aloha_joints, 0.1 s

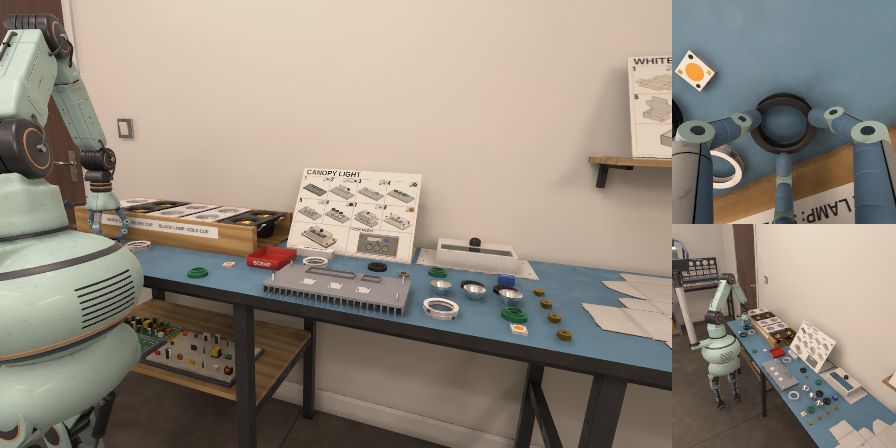R joints 60 34 119 18 24 -14, 188 -371 833, 0 1 -100, 48 -88 -1, 56, tips 0 -35 146, 31 18 147, -32 19 146. Torso joints 273. Base. Camera -854 478 1150, 28 -93 -22, -96 -29 3
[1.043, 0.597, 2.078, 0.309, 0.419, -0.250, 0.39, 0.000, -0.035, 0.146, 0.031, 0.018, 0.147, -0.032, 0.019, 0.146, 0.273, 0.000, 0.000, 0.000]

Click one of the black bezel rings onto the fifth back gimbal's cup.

[1.050, 0.535, 2.084, 0.275, 0.474, -0.221, 0.29, 0.000, -0.026, 0.144, 0.019, 0.011, 0.143, -0.021, 0.012, 0.143, 0.273, 0.000, 0.000, 0.000]
